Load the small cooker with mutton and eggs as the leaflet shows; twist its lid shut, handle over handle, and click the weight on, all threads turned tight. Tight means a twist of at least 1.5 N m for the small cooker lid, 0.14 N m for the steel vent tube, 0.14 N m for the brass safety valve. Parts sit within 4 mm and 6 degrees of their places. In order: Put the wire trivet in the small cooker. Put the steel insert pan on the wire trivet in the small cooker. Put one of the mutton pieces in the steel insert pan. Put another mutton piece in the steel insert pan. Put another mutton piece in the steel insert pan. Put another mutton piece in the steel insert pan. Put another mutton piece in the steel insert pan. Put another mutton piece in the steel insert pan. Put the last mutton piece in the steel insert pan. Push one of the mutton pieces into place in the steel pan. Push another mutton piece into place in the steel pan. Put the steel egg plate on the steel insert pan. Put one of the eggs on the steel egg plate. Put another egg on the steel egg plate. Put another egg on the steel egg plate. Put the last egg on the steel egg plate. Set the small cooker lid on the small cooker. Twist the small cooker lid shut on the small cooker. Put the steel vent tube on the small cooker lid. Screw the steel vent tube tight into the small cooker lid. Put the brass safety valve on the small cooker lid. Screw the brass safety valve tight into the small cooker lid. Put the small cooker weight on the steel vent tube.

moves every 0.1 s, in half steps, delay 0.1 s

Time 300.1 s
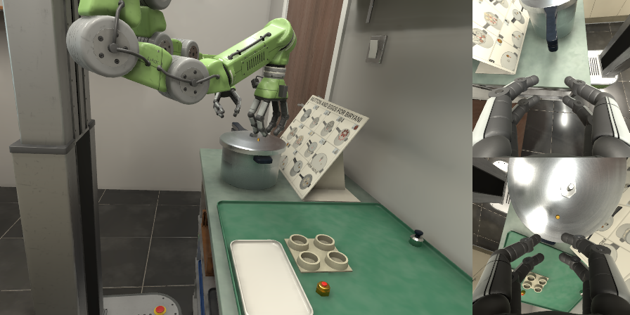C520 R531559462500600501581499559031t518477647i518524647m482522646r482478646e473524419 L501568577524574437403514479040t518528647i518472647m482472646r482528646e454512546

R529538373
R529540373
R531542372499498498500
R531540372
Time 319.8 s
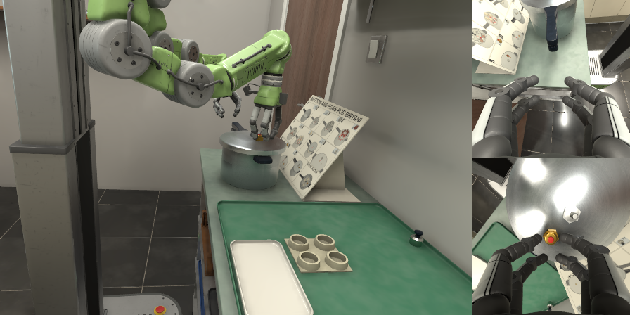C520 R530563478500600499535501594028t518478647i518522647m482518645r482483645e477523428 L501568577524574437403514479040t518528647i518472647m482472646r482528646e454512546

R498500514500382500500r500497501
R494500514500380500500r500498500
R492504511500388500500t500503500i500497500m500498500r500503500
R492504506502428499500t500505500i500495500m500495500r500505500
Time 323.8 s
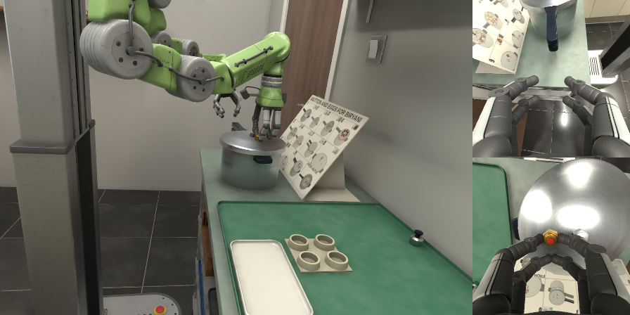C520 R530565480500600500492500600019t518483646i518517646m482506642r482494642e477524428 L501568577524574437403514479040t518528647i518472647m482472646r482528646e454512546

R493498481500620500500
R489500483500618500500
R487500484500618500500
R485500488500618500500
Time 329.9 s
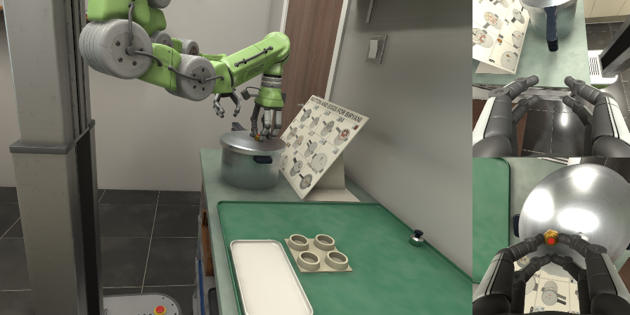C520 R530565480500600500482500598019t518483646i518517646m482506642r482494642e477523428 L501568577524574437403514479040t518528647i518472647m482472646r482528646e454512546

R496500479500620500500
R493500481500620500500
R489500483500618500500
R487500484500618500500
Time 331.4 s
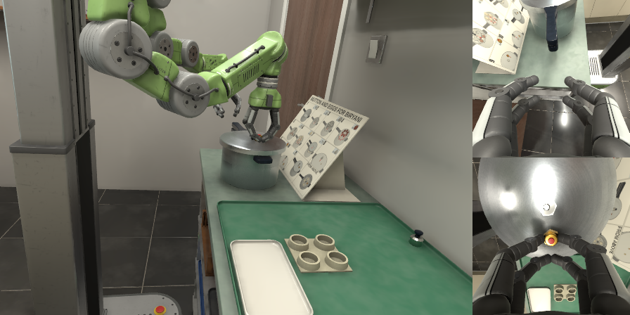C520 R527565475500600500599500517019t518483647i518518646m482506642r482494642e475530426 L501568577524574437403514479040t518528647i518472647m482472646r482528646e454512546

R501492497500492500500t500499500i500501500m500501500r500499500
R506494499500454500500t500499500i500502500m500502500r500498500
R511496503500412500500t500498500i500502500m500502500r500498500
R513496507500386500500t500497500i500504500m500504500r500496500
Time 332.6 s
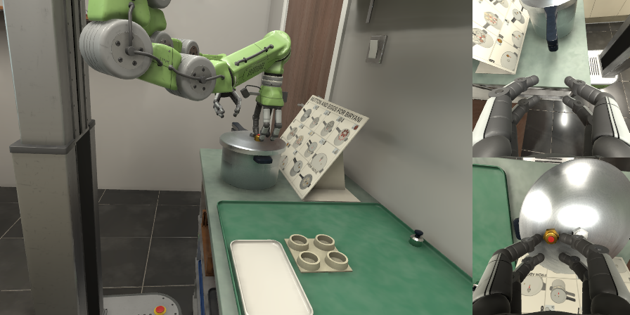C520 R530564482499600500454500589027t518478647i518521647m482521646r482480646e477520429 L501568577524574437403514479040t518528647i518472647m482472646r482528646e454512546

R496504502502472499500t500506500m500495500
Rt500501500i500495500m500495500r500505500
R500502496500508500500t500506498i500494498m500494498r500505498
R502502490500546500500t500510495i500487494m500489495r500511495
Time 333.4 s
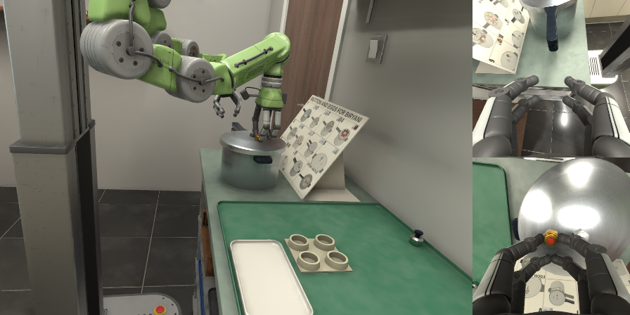C520 R531565480500600500492500600019t518483646i518517646m482506642r482494642e477524428 L501568577524574437403514479040t518528647i518472647m482472646r482528646e454512546

R493498481500620500500
R489500483500618500500
R486500485500618500500
R485500488500618500500
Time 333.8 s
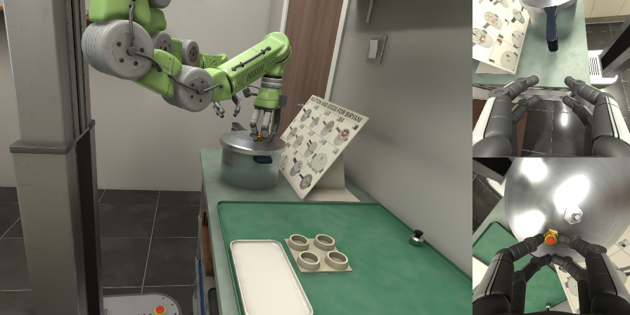C520 R529565477500600500569500573019t518483646i518517646m482506642r482494642e476529427 L501568577524574437403514479040t518528647i518472647m482472646r482528646e454512546

R484498490500612500500t500510496i500486495m500495498r500505498
R488498495500572500500t500503499i500495499m500498500r500502500
R494496496500530500500t500499500i500501500m500501500r500499500
R497494499t500499500i500501500m500501500r500499500
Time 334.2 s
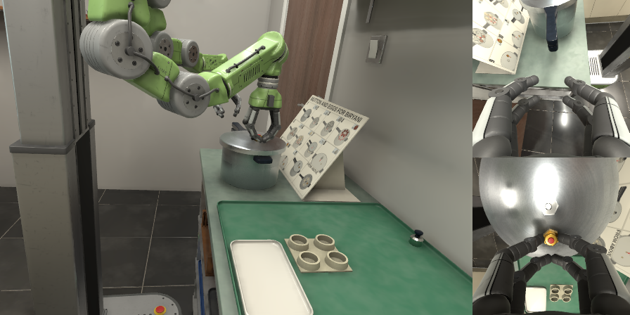C520 R527565475500600500598500518020t518482646i518518646m482507643r482494643e475530426 L501568577524574437403514479040t518528647i518472647m482472646r482528646e454512546

R499494498500492500500t500499500i500502500m500502500r500498500
R504494500500452500500t500498500i500502500m500502500r500497500
R510496502500410500500t500497500i500503500m500503500
R514496506500386500500t500498500i500501500m500507501r500493501
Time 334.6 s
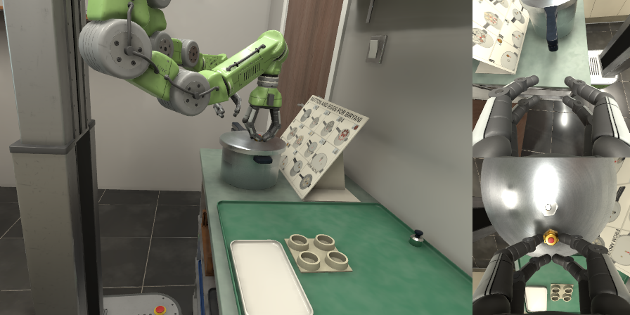C520 R528564476500600500593500537025t518480647i518520647m482509643r482491643e475528426 L501568577524574437403514479040t518528647i518472647m482472646r482528646e454512546

R512498510500382500500m500509503r500491503
R509498513500382500500m500509503r500491503
R505498513500382500500m500507502r500493502
R503498514502382499500i500501500m500504501
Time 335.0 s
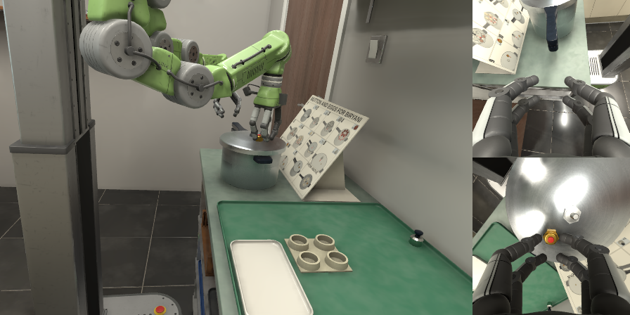C520 R530564478500600499535501594027t518478647i518521647m482518646r482482646e477524428 L501568577524574437403514479040t518528647i518472647m482472646r482528646e454512546

R498500514502380499500r500497501
R494502514502380499500m500502501
R491502514500388500500t500503500i500498500m500499501r500501501
R492504506500428500500t500505500i500496500m500496500r500505500
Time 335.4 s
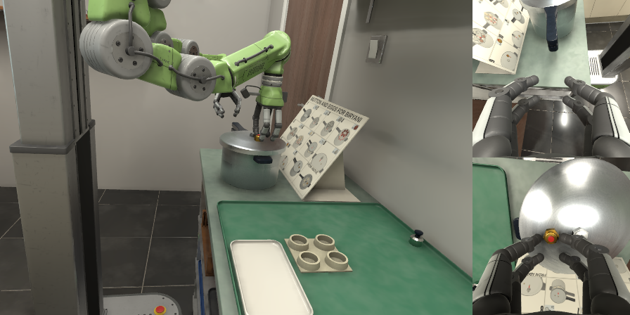C520 R530564482500600500454500589027t518478647i518521646m482521646r482479647e477520429 L501568577524574437403514479040t518528647i518472647m482472646r482528646e454512546

Rt500505500m500495500
R496502497500496500500t500502500i500495500m500495500r500505500
R498502496500508500500t500503499i500496499m500496499r500503499
R503502492500546500500t500508497i500489496m500491496r500509496
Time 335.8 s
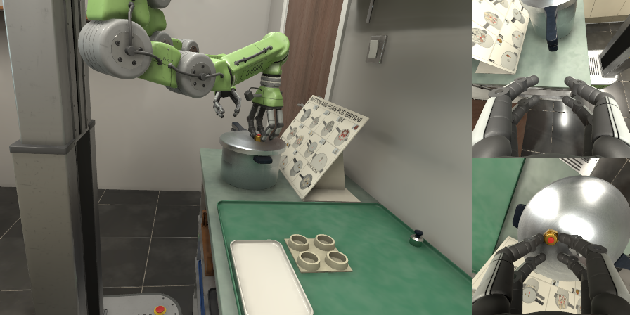C520 R529565483500600500436500577021t518481647i518518647m482516647r482484647e477520429 L501568577524574437403514479040t518528647i518472647m482472646r482528646e454512546

R505502484500590500500t500513495i500483493m500485493r500515493
R503500480499614498500t500513495i500483493r500514494
R501500479499620498500t501514495i500482493m500491496r500510496
R496500479502620499500
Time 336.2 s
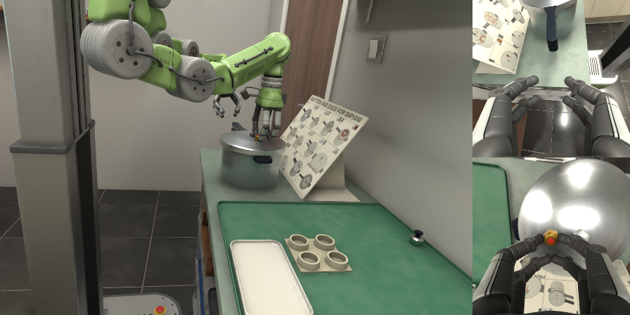C520 R530565480500600499492501600019t518483646i518517646m482506642r482494642e477524428 L501568577524574437403514479040t518528647i518472647m482472646r482528646e454512546

R494500480502620499500
R489500483500620500500t500513495
R486500485500618500500
R485500488500618500500
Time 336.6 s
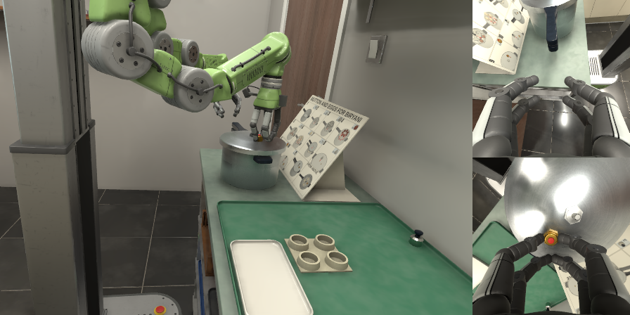C520 R529565477500600500569500572019t519483646i518517646m482506642r482494642e476529427 L501568577524574437403514479040t518528647i518472647m482472646r482528646e454512546

R484500490500612500500
R488500495500572500500
R494500496500530500500
Re493462495
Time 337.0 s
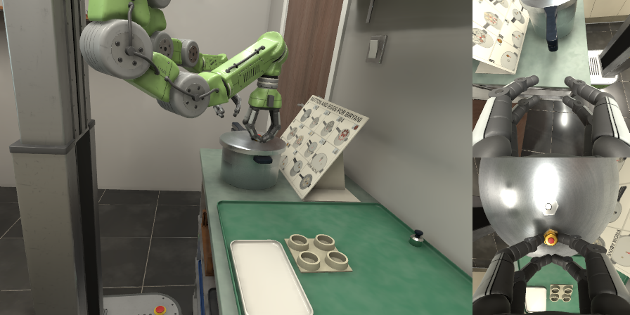C520 R527565475500600500598500518019t518483646i518517646m482506642r482494642e475531426 L501568577524574437403514479040t518528647i518472647m482472646r482528646e454512546

R499500498
Rt500510496i500486495m500495498r500505498
R499498498t500503499i500495499m500498500r500502500
R499496498t500499500i500501500m500501500r500499500
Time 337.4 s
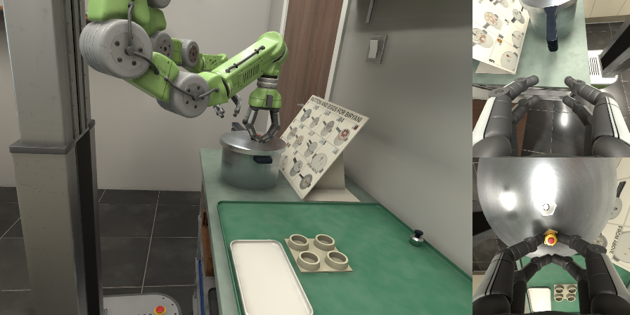C520 R527565475500600500599500517019t518482646i518518646m482507643r482494643e475530426 L501568577524574437403514479040t518528647i518472647m482472646r482528646e454512546

R499496498t500499500i500501500m500501500r500499500
R499494498500492500500t500499500i500502500m500502500r500498500
R504494500500450500500t500498500i500502500m500502500r500498500
R511494503500406500500t500497500i500503500m500503500r500497500
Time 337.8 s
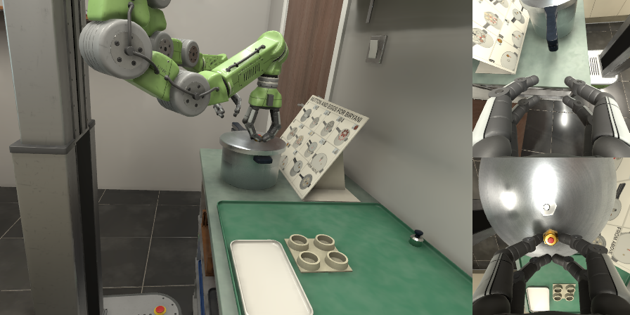C520 R527564476500600500596500529024t518480647i518520647m482509643r482492643e475529426 L501568577524574437403514479040t518528647i518472647m482472646r482528646e454512546

R514496506500380500500t500498500i500501500m500507501r500492501
R513498511500376500500i500501500m500509503r500490503
R509498513502374499500m500509503r500491503
R506498515502374499500r500493503
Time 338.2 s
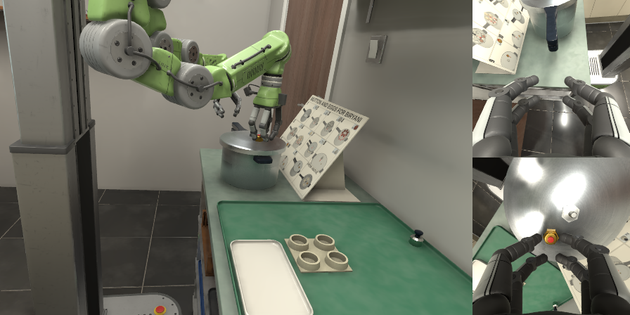C520 R530564478500600500540500592027t518478647i518521647m482517645r482483645e477525428 L501568577524574437403514479040t518528647i518472647m482472646r482528646e454512546

R501498515500374500500m500504501r500496501
R495500516500376500500
R492500515500376500500r500498500
R489504513500384500500t500503500i500498501m500499501r500502501
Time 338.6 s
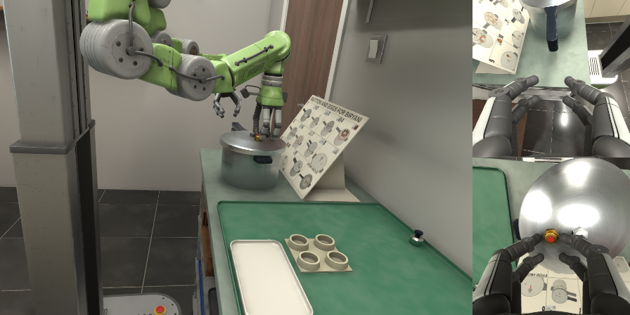C520 R530564482500600500455500589027t518478647i518521646m482521646r482479646e477520429 L501568577524574437403514479040t518528647i518472647m482472646r482528646e454512546

R490504507502424499500t500506499i500495500m500493500r500508500
R494504501502468499500t500505500m500491500r500507500
Rt500501500i500494500m500495500r500506500e497458495
R500502496500508500500t500499500i500499500m500496500r500504500
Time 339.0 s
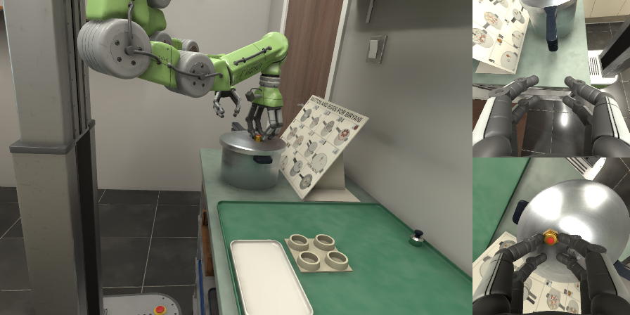C520 R529565483500600500427500569021t518481647i518518647m482514646r482486647e476520429 L501568577524574437403514479040t518528647i518472647m482472646r482528646e454512546

R503502492500542500500t500510496i500486494m500489495r500512495
R507500487500578500500t500520492i500474487m500477488r500524488
R507500483500598500500t500526487i500465480m500470481r500530481
R504498482500602500500t500525488m500476485r500524485
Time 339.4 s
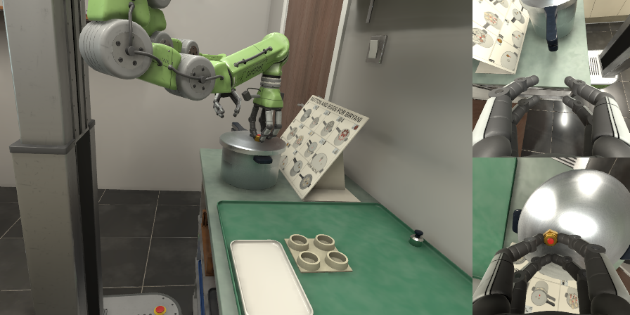C520 R530565481500600500465500593017t518483646i518516646m482506643r482495643e477522429 L501568577524574437403514479040t518528647i518472647m482472646r482528646e454512546

R500498482500602500500t500525488i500465481m500476486r500524485
R498498483500602500500
R495498482500600500500
R492498484500600500500
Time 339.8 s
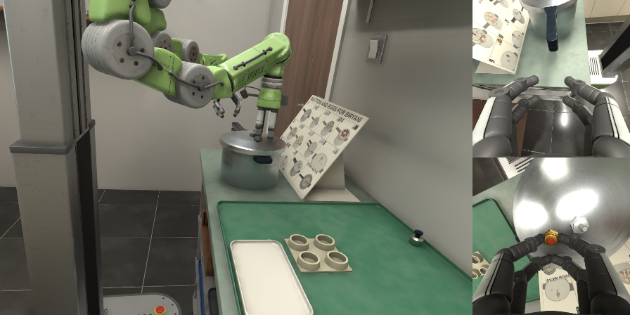C520 R530565478500600500535500594017t518484646i518517646m482505643r482495643e477526428 L501568577524574437403514479040t518528647i518472647m482472646r482528646e454512546

R490498485500602500500
R489498488500600500500
R488498490500588500500
R489498492500572500500
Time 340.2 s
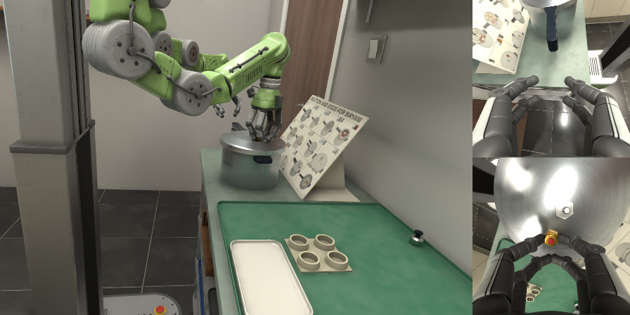C520 R528565476500600500586500551017t518483646i518517646m482505643r482495643e476530426 L501568577524574437403514479040t518528647i518472647m482472646r482528646e454512546

R492498493500554500500
R493498495500540500500
R495498496500530500500
R495498496500522500500
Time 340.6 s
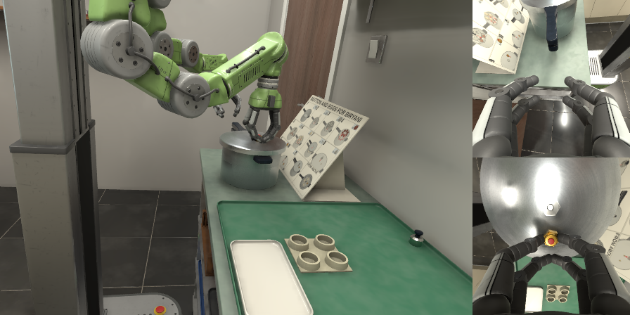C520 R527565476500600500597500523018t517483646i518517646m482505643r482495643e475531426 L501568577524574437403514479040t518528647i518472647m482472646r482528646e454512546

hold
R498498496500506500500
hold
Ri499464480
Ri499464480
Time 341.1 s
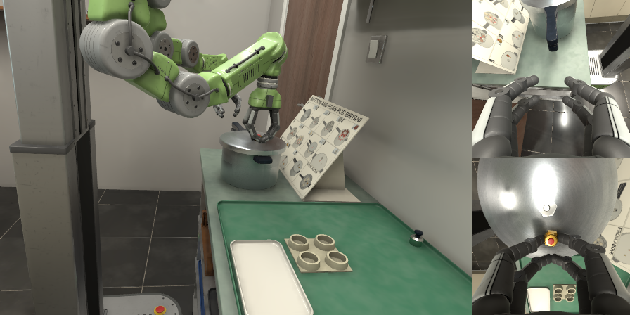C520 R527565476500600500598500518018t516483646i518517646m482505643r482495643e474530426 L501568577524574437403514479040t518528647i518472647m482472646r482528646e454512546

Ri498464480
R500498496500500500500t502519492i499472487m500482490r500518490
R501498497500484500500t501507498i499490497m500493497r500507497
R504498498500470500500t500499500i500501500m500501500r500499500
R503496496500476500500t500499500i500501500m500501500
R500488496t500498500i500502500m500501500r500499500
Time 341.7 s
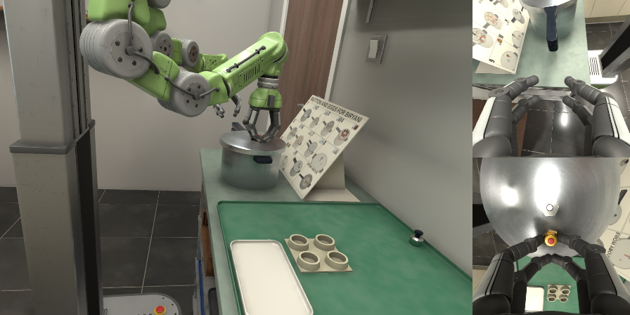C520 R527565476500600500595500532021t516481647i518518647m482507643r482494643e475529426 L501568577524574437403514479040t518528647i518472647m482472646r482528646e454512546

R502468495t500498500i500502500m500502500r500498500
R504450491502496499500t500495500i500505500m500508501r500492501
R511456478503474501500t501496500i500504500m500512502r500488502
R518476466505448504500m500512503r500488503
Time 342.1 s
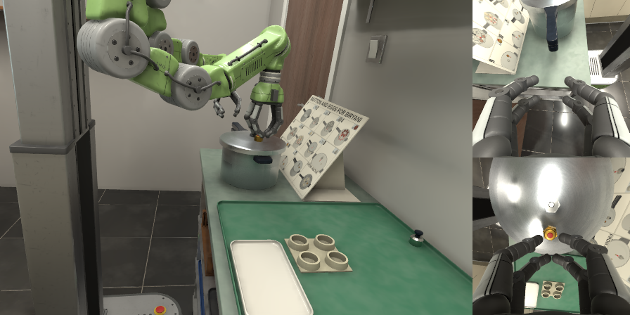C520 R529558474500600500593500536028t516478647i518522647m482511644r482489644e475523425 L501568577524574437403514479040t518528647i518472647m482472646r482528646e454512546

R530496453505430506500t502500500m500509502r500491502
R539506444507422505500t501500500r500494501
R547516433507420505500m500503501
R552520426505420506500
